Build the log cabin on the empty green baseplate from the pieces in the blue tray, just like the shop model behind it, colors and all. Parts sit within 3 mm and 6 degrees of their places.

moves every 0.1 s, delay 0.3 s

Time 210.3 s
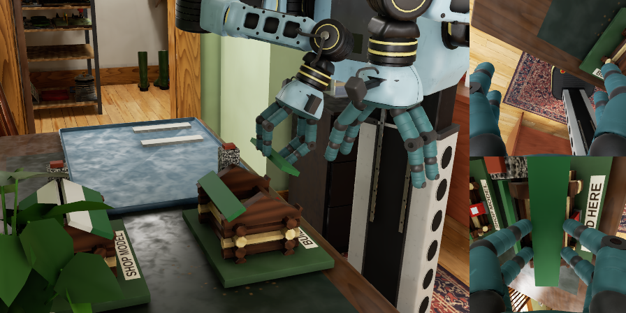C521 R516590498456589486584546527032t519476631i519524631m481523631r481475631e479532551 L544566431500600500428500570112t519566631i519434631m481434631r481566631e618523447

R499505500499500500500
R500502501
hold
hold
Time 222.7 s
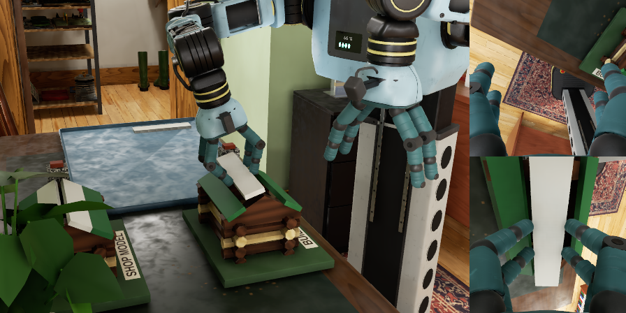C521 R497592487529595511590469531032t519477631i519526631m481524631r481476631e474541558 L544566432500600500428500570112t519566631i519434631m481434631r481566631e618523447

R498505502498497499500
R498508501
R499508501
R499508501
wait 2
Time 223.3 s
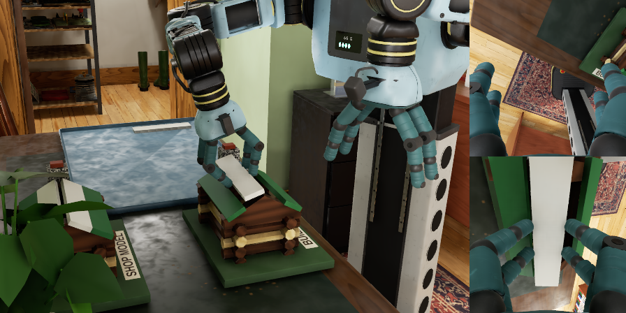C521 R496593487529595510589469534032t519477631i519526631m481524631r481476631e474542559 L544566432500600500428500570112t519566631i519434631m481434631r481566631e618523447

hold
hold
R500501501t500502499i500496499m500496499r500504499
Rt500501500i500499500m500499500r500501500
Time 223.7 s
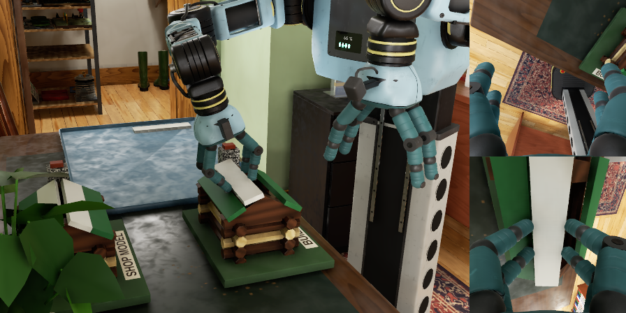C521 R496595487530595510589469534032t519477631i519526631m481524631r481476631e474543559 L544566432500600500428500570112t519566631i519434631m481434631r481566631e618523447

Rt500499500i500501500m500501500r500499500
Rt500497500i500503500m500503500r500497500
Rt500495500i500505500m500505500r500495500
Rt500494500m500505500r500495500
Rt500496500i500502500m500503500r500497500
Rm500501500
R499499502i500499500
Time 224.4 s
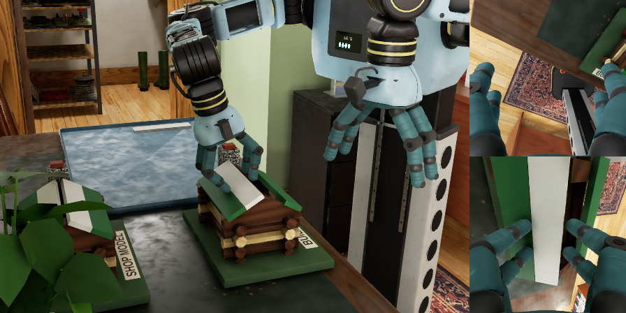C521 R496595487530595510589469534038t519474631i519529632m481527631r481473631e474543559 L544566432500600500428500570112t519566631i519434631m481434631r481566631e618523447

R497492502
R494483505
R488474521501504501500
R483468541502508502500
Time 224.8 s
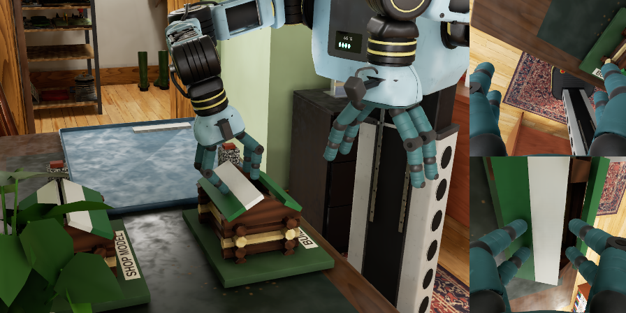C521 R496595487530595510589469534044t519470631i519530632m481530631r481470631e474543559 L544566432500600500428500570112t519566631i519434631m481434631r481566631e618523447

R478472562503513504500e470485556
R476480576504517505500e471488570
R476490584505520506500e476489579
R477498586505522506500
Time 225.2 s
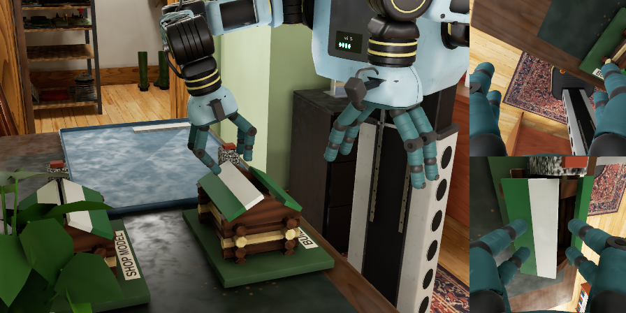C521 R492587494529595509591470529044t519470631i519530632m481530631r481470631e471541564 L544566431500600500428500570112t519566631i519434631m481434631r481566631e618523447

R477505586505523506500
R478510586505525506500
R477515585505526506500
R477518585505526506500
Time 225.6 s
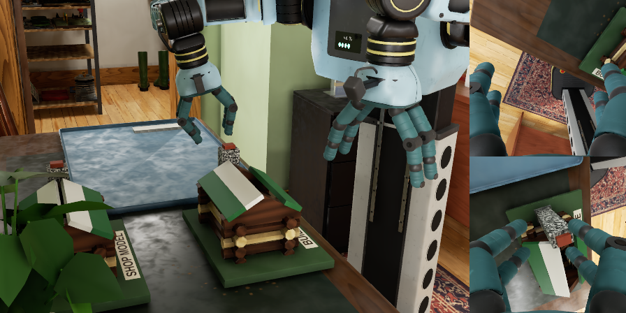C521 R484583520524597507597476507044t519470631i519530632m481530631r481470631e462537589 L544566432500600500428500570112t519566631i519434631m481434631r481566631e618523447

R477520584505526506500
R477522584505526507500
R477524583504526507500
R477525583504527506500
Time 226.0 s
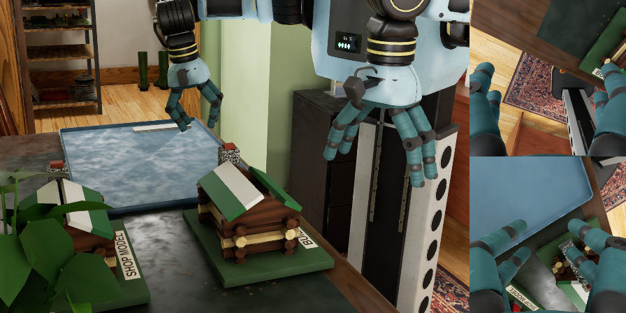C521 R476588547519598504596483479044t519470631i519530632m481530631r481470631e465536618 L543566432500600500428500570112t519566631i519434631m481434631r481566631e618523447

R477526582503526506500e554482558
R477526582502526506500e556481548
R477526581502525506500e554483539
R477526581502524506500e551483531
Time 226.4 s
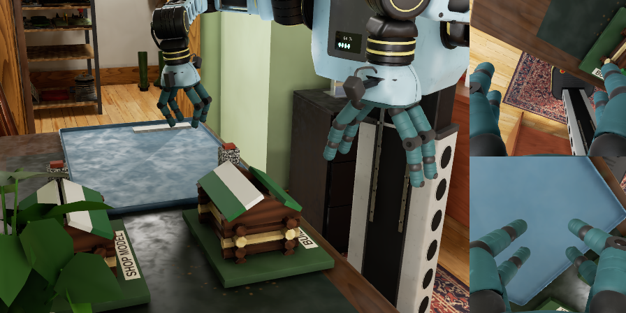C521 R468595573513599503587490451044t519470631i519530632m481530631r481470631e478531642 L543566432500600500428500570112t519566631i519434631m481434631r481566631e618523447

R477525582502523505500e545485523
R477525582501522505500e539488517
R477524582501521505500e533491513
R477524582500520505500e526494509
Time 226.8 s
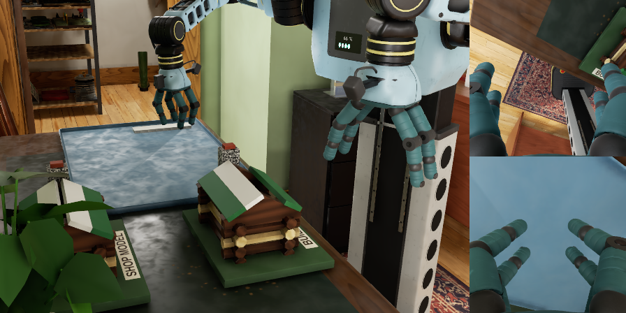C521 R460603599508600502570496429044t519470631i519530632m481530631r481470631e496525656 L543566432500600500428500570112t519566631i519434631m481434631r481566631e618523447

R477523582500519504500e520498507
R478523582500518504500e514502505
R479521577500515503500e507506503
R482519570501513503500
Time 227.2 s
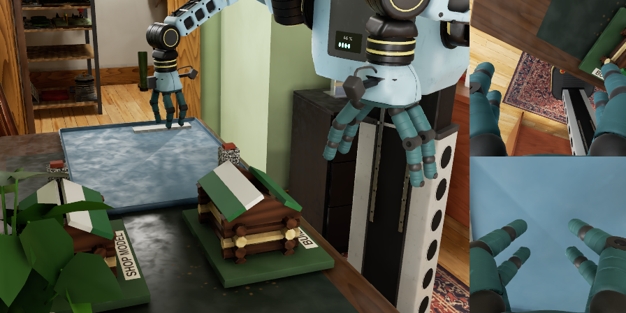C521 R452611625504600500552498415044t519470631i519530632m481530631r481470631e507522661 L543566432500600500428500570112t519566631i519434631m481434631r481566631e618523447

R486515555501509502500
R491512538501506502500
R495508521
hold
